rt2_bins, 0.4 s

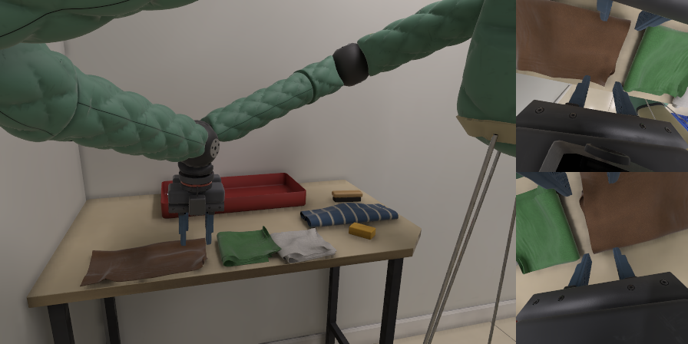R 657 288 51, -4 8 -100, 47 88 5, 40. L 569 343 65, 9 1 -100, -47 -88 -5, 42. Base. Camera -55 697 417, 73 -62 -28, -65 -76 0

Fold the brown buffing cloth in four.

0 127 128 125 128 128 128 161 127 123 126 129 128 128 156 128 128 128
